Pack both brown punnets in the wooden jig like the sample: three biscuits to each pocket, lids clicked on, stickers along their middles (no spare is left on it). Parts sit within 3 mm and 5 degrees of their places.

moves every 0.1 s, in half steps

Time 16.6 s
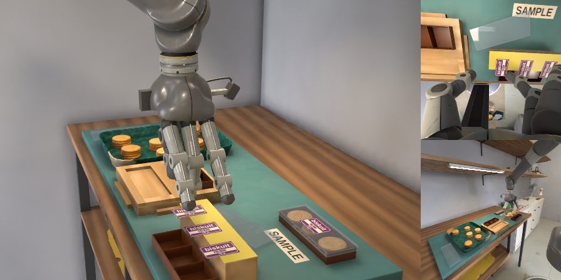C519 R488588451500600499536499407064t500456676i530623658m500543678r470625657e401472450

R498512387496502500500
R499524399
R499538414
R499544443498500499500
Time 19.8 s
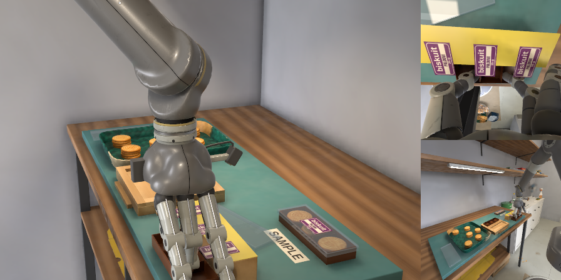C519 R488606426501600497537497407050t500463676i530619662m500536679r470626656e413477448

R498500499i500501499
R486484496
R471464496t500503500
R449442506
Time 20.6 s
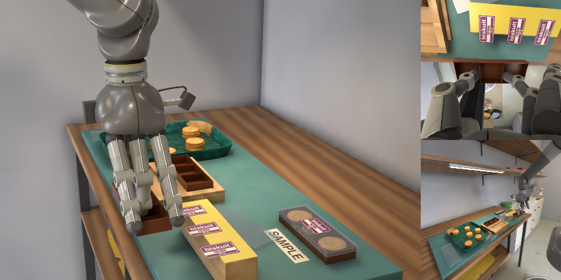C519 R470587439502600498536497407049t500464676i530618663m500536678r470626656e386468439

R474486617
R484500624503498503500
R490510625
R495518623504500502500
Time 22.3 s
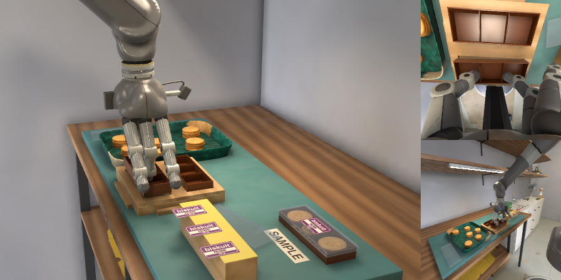C519 R466599493500600500536500407049t500464676i530618663m500536678r470626656e395472457

R502512501497504501500
R502512501
R500512500
R500510500
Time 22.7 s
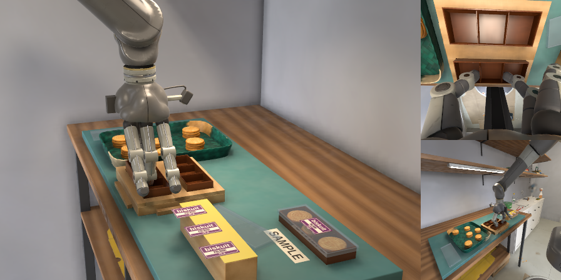C519 R467601493500600499535499406049t500464676i530618663m500536678r470626656e396473459

R500506500
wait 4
Rt500499500i500501499m500499500
Rt500499500i500501500m500499500r500501500
Rt500499500i500501500m500502500
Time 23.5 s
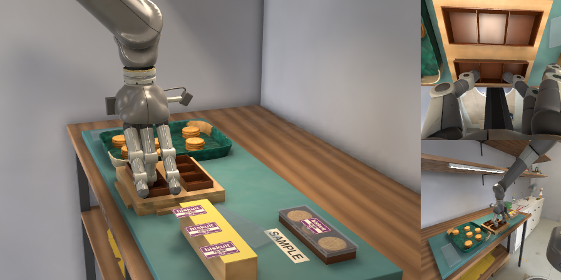C519 R467602493500600499535499406051t500463676i530617664m500537678r470626656e397473459

Rt500498500m500503500
Rt500496500m500505500
Rt500495500i500501499m500503500r500500501
Ri500504496m500501500
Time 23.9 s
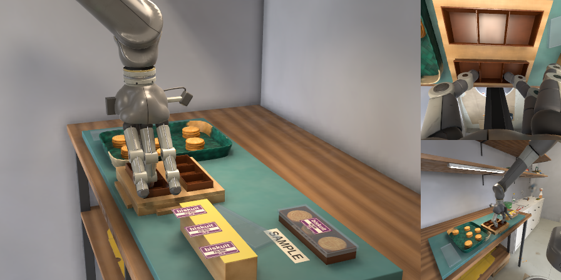C519 R467602493500600499535499406057t500460676i530617663m500540678r470626655e397473459

Ri500506495
R500492500t500499500i500505496r500498501
R500474500i500505496
R500462500i500504496r500501499
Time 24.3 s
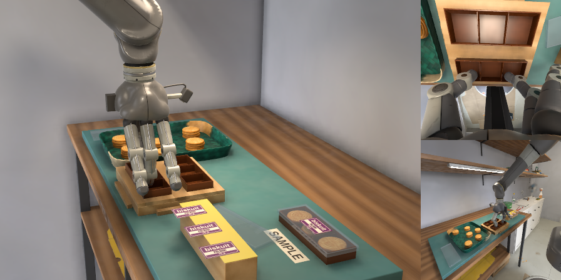C519 R467600493500600499535499406059t500458676i530621660m500540678r470623659e395472458

R498462499r500503497
R500474500i500503497r500503497
Ri500503497r500504496
Rr500503497
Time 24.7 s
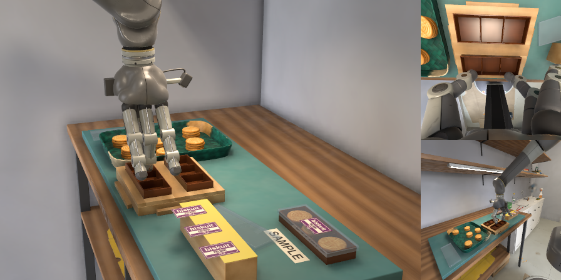C519 R467593493500600499535499406059t500458676i530621661m500540678r470620661e393471455

hold
Ri500503497
R500498509500492500500t500501500i500505496m500498500r500505496
R504490526500480500500t500504499i500503498m500493499r500502498
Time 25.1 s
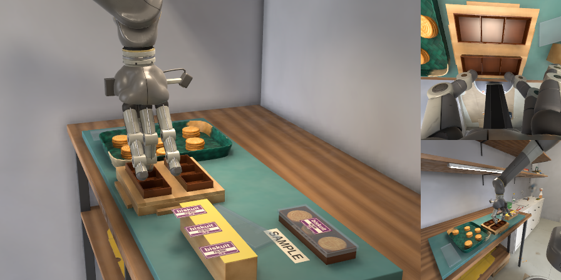C519 R467592494500600499537499407059t500458676i530620661m500540678r470620661e393471455

R509490548500462500500t500501500i500505495m500498500r500505496
R514494567500444500500t500505499i500501499m500494499r500502498
R516502582502434501500t500501500i500503497m500500501r500505496
R515508584502432501500t500502500i500500501m500496500r500503497
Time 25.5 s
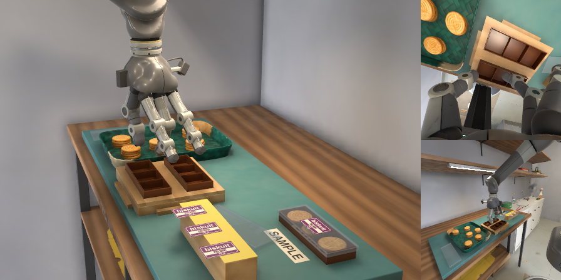C519 R469590505500600499565499424051t500461675i530623658m500535678r470621661e397473461

R517512584502430501500t500500501i500501499m500502500r500504496
R516514586502430501500r500502498
R515520584502432501500i500501499
R515524579501434498500i500504496m500501500
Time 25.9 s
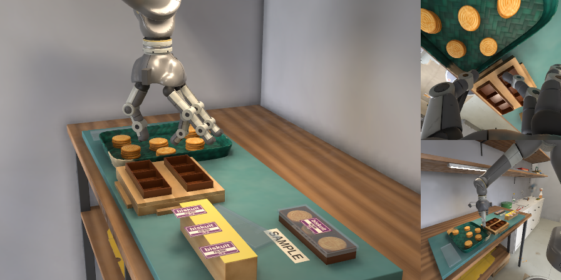C519 R472594527499600499597501474052t500461676i530622660m500536678r470625657e406480471

R513528565501446498500i500504496
R508530545502464501500
R505524524503480499500i500504496
R503512508
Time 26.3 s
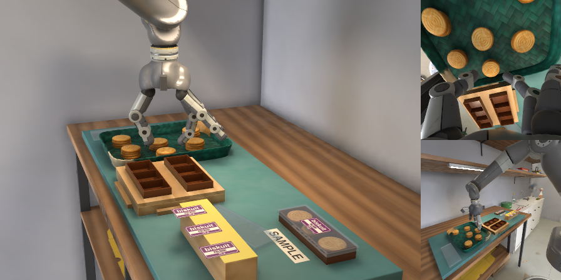C519 R474599537499600499600501505052t500461676i530622660m500537678r470625657e411485477

hold
hold
R500502500500500500500
hold
R498502499
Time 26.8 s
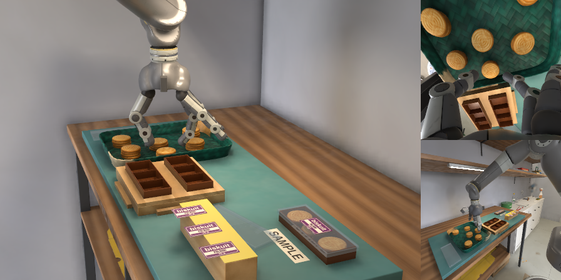C519 R474599538500600500600500505052t500461676i530622659m500537678r470625657e411485477

hold
hold
R500516500
R500532500
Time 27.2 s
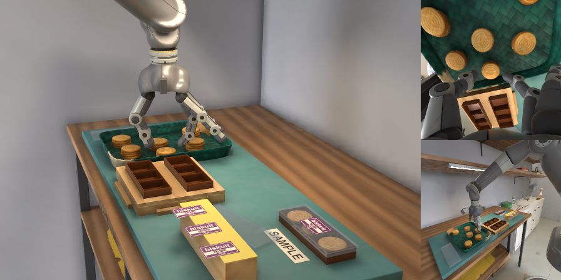C519 R474601538500600500600500505052t500461676i530622659m500537678r470625657e412485477

R500536500
R498530499
R498518499
hold
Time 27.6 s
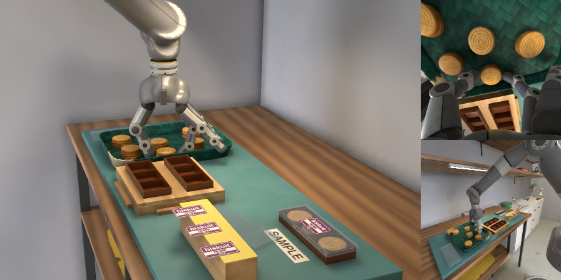C519 R474606538500600500600500505052t500461676i530622659m500537678r470625657e413487479

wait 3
Rt500505499i500503497m500496500
Rt500506499m500495500
Rt500506500
Rt500505500i500503497m500495500
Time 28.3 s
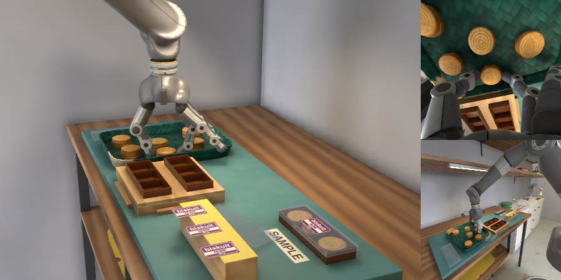C519 R474606538500600500600500505045t500465676i530621660m500533678r470625657e413487479

Rt500501500m500499500
Rt500502499i500501499m500494499r500496503
Ri500498501r500493506
Rt500504499i500496503m500493498r500493506
Ri500497502r500492506
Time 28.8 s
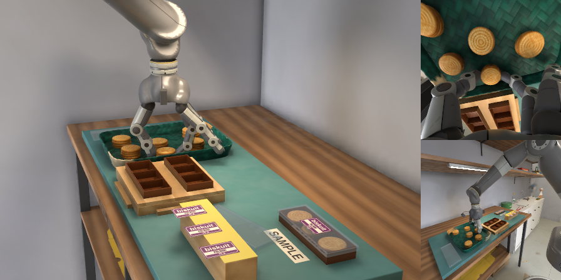C519 R474606538500600500600500505041t500467676i530615665m500531678r470619662e413487479

Ri500499500m500495499r500492506
R500498500r500492506
R502478496r500492505
R506458487500496500500
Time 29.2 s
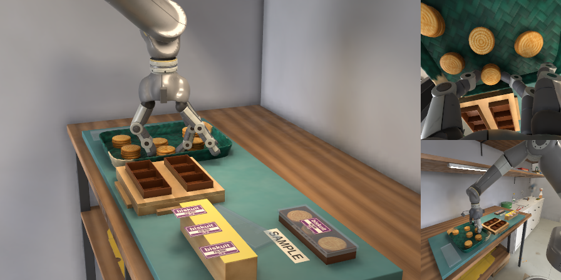C519 R474605538500600500600500505040t500467676i530609669m500531678r470611668e412486478

R515452456500484500500
R527456426499472502500
R535470408499468502500
R532488409499468502500
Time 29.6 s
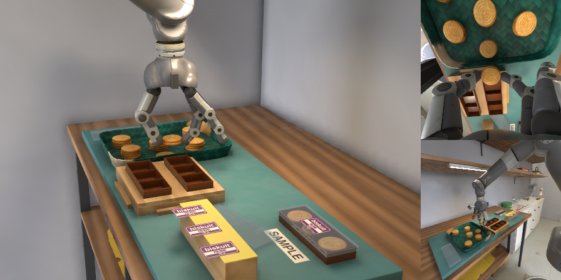C519 R479595523500600500597500523040t500467676i530609670m500530678r470606670e411481469

R524504432500474500500
R515512456500484500500
R506508481
R502504495
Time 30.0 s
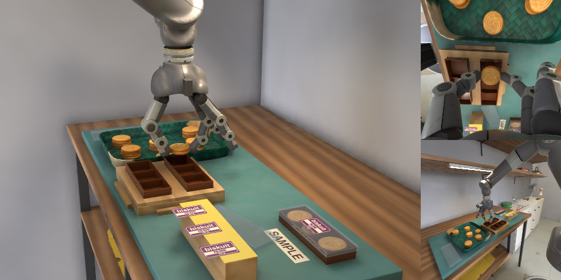C519 R483595513499600500593501536040t500467676i530609670m500530678r470606670e412480464

hold
hold
hold
R498514499500498500500
R498526499
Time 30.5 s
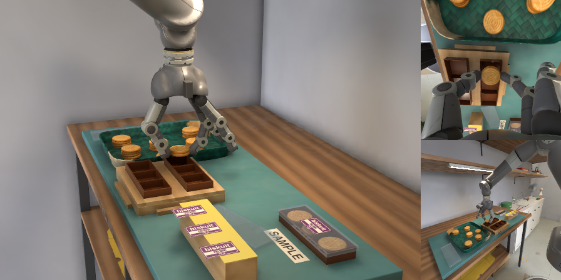C519 R483597513499600500593501537039t500468676i530609670m500530678r470606670e412480464

R498520499
hold
hold
hold
hold
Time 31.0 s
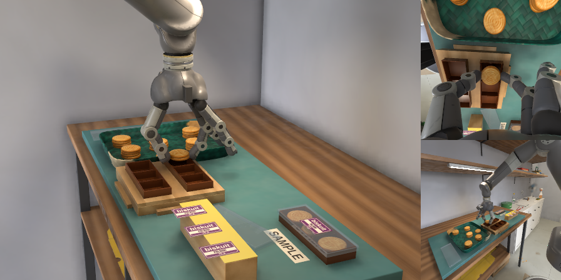C519 R483599513499600500593501537039t500468676i530609670m500530678r470606670e413481464

Rt500502500i500503498m500498500
Rt500499500i500501500m500500501
Rt500498500m500501500
Rt500497500m500503500
